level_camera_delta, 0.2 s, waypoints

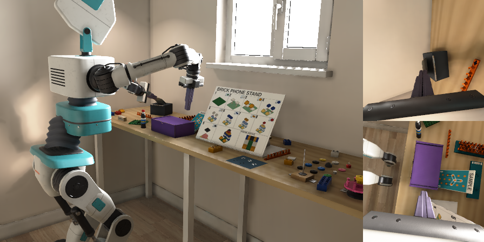R 35 320 1790, -13 98 16, 77 0 64, 0. L -179 351 2336, 46 35 82, -17 94 -30, 0. Base. Camera 480, 0 21 98, 100 -1 0

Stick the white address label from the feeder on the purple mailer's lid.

R500500500 L497463488500501500501 B500500500
